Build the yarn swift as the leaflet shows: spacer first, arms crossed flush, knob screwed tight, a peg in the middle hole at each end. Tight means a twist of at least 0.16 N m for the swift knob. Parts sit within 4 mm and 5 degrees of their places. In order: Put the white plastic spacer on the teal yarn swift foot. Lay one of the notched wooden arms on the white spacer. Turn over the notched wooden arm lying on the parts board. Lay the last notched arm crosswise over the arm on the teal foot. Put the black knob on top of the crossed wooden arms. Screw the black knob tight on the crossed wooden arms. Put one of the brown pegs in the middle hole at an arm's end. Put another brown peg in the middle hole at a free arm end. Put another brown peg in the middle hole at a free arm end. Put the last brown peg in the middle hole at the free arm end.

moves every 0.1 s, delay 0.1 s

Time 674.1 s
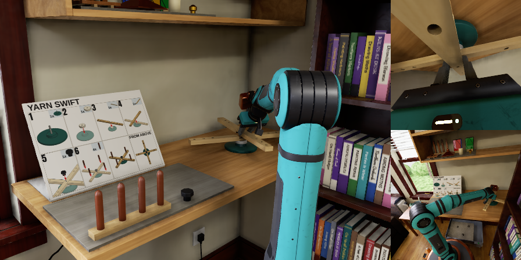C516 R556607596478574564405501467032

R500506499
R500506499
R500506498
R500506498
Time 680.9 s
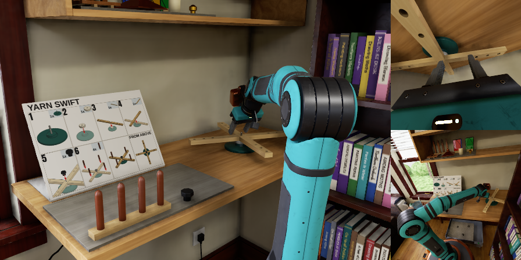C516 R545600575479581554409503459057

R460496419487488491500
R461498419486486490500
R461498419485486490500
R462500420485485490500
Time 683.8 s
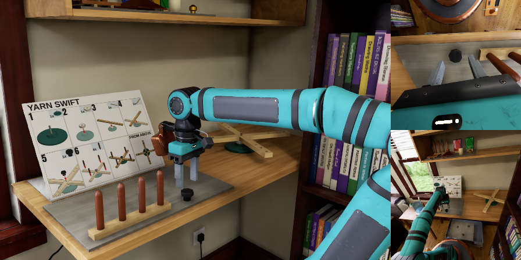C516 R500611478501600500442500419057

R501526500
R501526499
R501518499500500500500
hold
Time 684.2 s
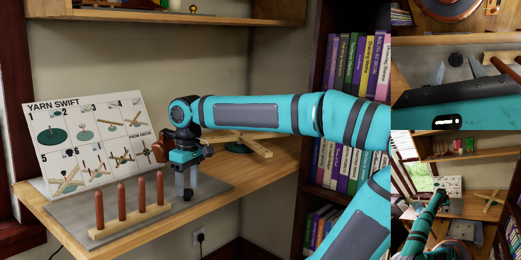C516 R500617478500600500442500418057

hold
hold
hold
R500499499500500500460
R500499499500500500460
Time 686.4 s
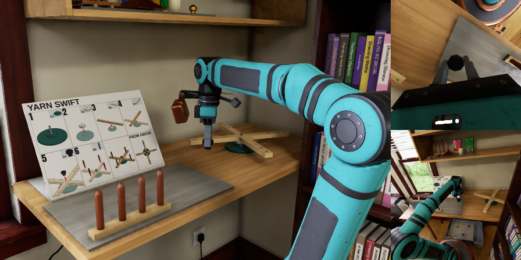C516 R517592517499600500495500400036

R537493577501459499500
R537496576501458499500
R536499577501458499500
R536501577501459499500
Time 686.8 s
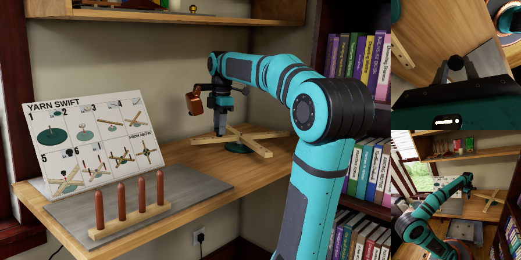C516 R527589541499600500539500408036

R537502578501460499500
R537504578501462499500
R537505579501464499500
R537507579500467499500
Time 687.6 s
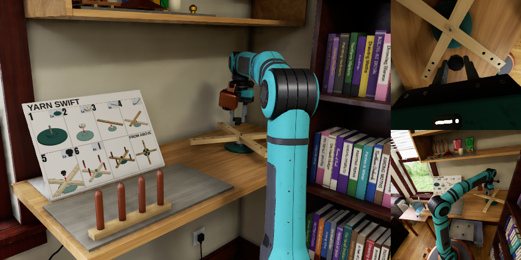C516 R549593591500600500592500460036

R516527533
R508524516501495500500
R502515505501498500500
hold
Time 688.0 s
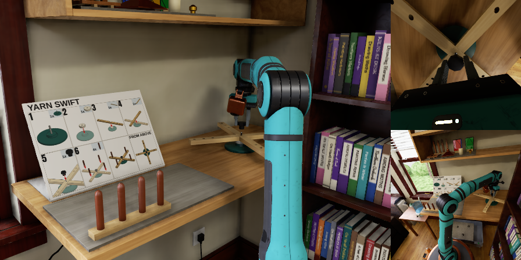C516 R554601602500600500596500472036

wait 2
R500499499
hold
R501500499
R501501499499500500500
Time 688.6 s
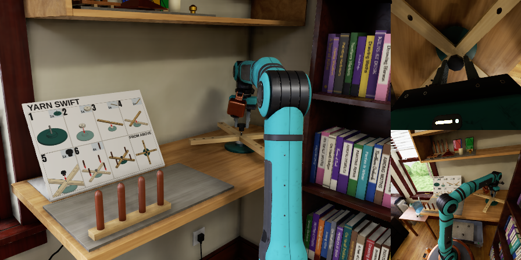C516 R554602602500600500596500472036

R501503498
R500504498
R500505498
R500505499
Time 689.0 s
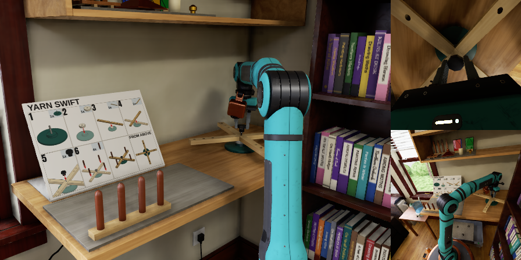C516 R554604602500600499596500472036

R500506499
R500506499
R500505499
hold
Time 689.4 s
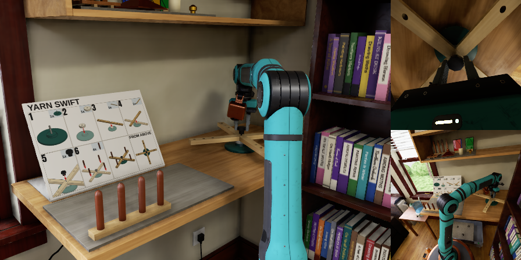C516 R554606602500600499596500472036

R500498499500500500500
hold
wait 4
R501498500501512500500
R501498500501525500500
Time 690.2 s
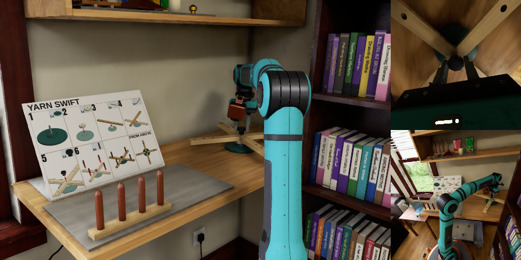C516 R554606602500600499596500472036

R501498500501542500500
R500498500501554500500
R500498500501564500500
R500498500500570499500
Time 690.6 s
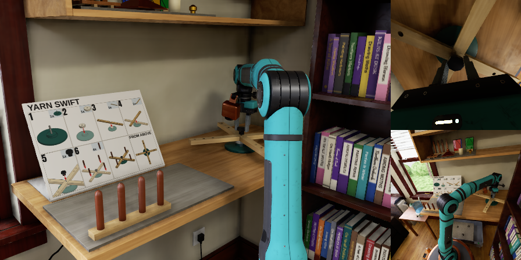C516 R554606602499600499580500440036

R500498500500573499500
R501498500500574499500
R501498500500574499500
R501498500500574500500
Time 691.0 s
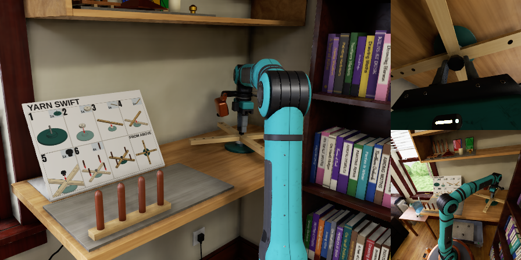C516 R554606602499600500516500401036

R501498500500574500500
R500498500500574500500
R500498500500574500500
R500498500500575500500
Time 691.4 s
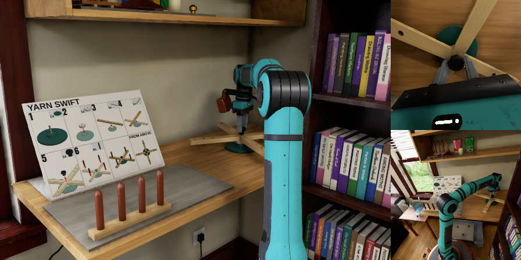C516 R554606602499600500440500420036

R501498500500575500500
R501498500501575500500
R501498500501574499500
R501498500501574499500
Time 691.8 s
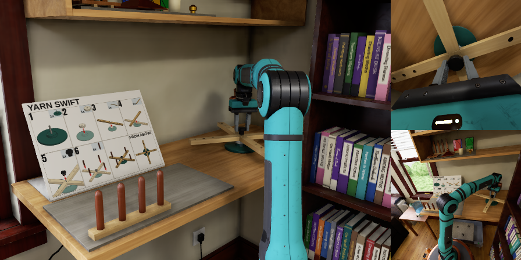C516 R554606602500600500401500489036

R501498500500574499500
R501498500500574499500
R501498500500574499500
R501498500500574499500
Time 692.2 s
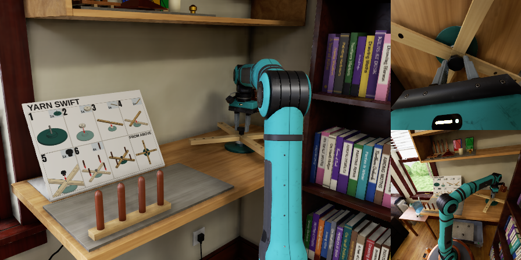C516 R554606602500600500423500564036

R501498500500574499500
R501498500500575499500
R501498499500575499500
R501498499500575499500
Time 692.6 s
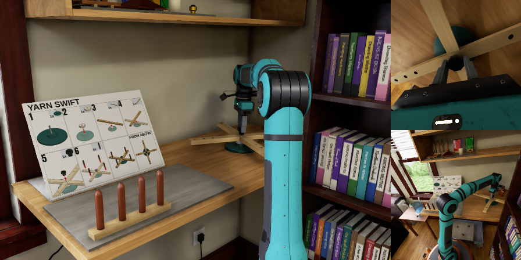C516 R554606602500600500494500600036

R501498499500574499500
R501498499500573500500
R501498499500567500500
R501498499500557500500
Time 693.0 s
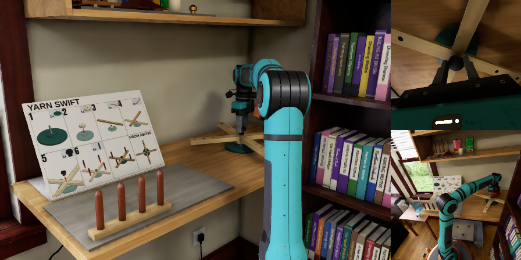C516 R554606602500600500568500573036

R501498499500540500500
hold
hold
R501498500500503500500
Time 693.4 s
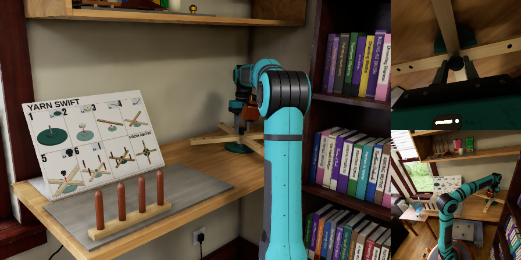C516 R554606602500600500595500531036

hold
hold
R500498499
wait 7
R500498499500500500514
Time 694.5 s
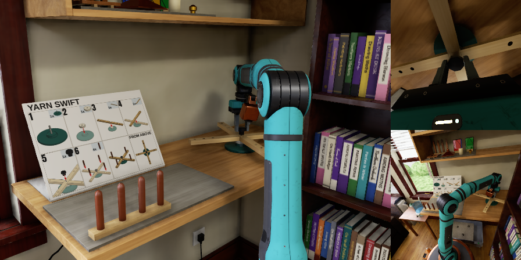C516 R554606602500600500596500528036

R500498499500500500511
hold
hold
R500499498500499500500
R500499498500490500500
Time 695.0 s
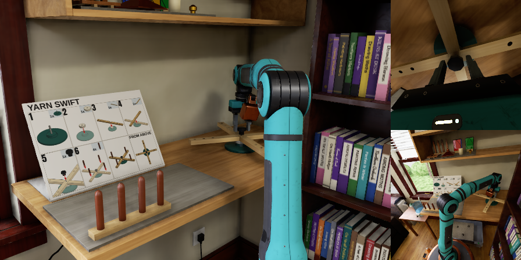C516 R554606602500600499596500528047

R500499499500477500500
R500498499500461500500
R500498499500447500500
R500498499500437500500
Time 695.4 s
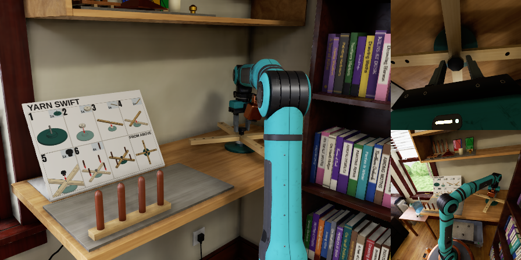C516 R554606602500600499585500552047

R500499499500431500500
R500499499501428500500
R500499499501427500500
R500498499501427500500
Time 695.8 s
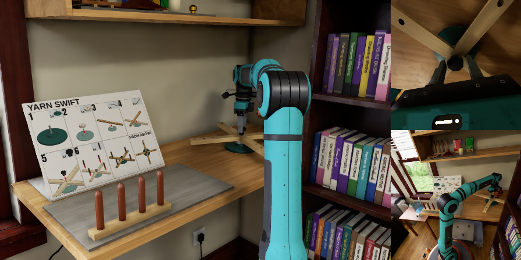C516 R554606602500600500527500596047

R500498499500427500500
R500498499500427500500
R500499498500426500500
R500499498500426500500
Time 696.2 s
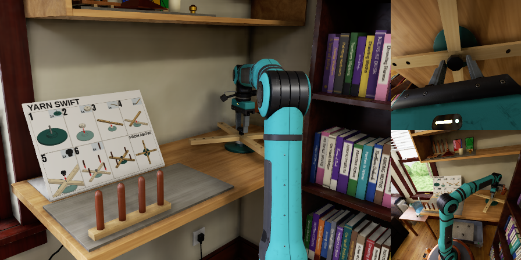C516 R554606602500600500449500586047

R500498498500426500500
R500498499500427500500
R500498499500427501500
R500499499500427501500
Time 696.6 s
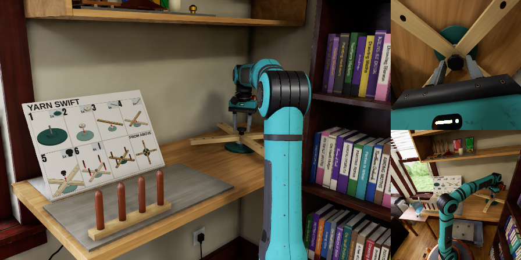C516 R554606602501600500403501522047

R500499498500426501500
R500499498501426500500
R500498498501426500500
R500498499500427500500
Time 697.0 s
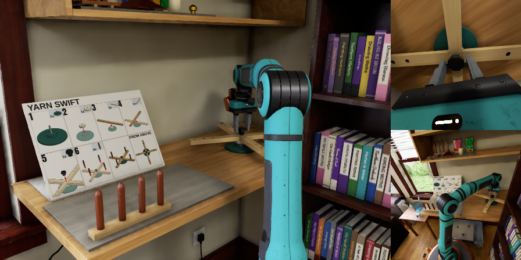C516 R554606602500600500417500445047

R500498499500427500500
R500498499500427500500
R500498499500426501500
R500498498500426500500
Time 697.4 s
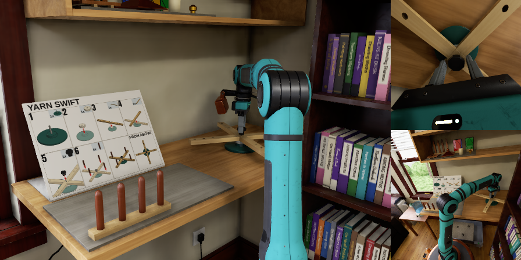C516 R554606602500600500482500402047

R500499499499427500500
R500499499500431500500
R500499499500437500500
R500499498500448500500
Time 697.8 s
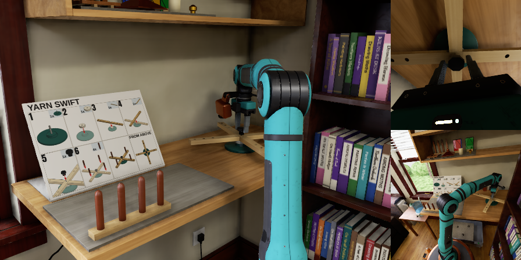C516 R554606602500600500557500418047

R500498498500460500500
R500498498500475500500
R500498499500487500500
hold
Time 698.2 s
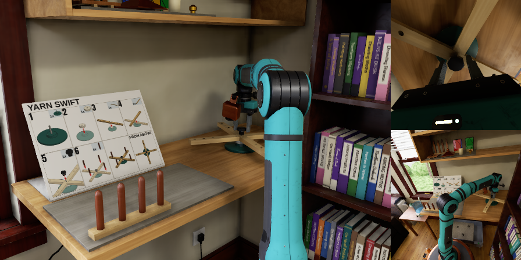C516 R554606602499600500586500450047

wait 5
R500498498
hold
hold
R500498498500500500460
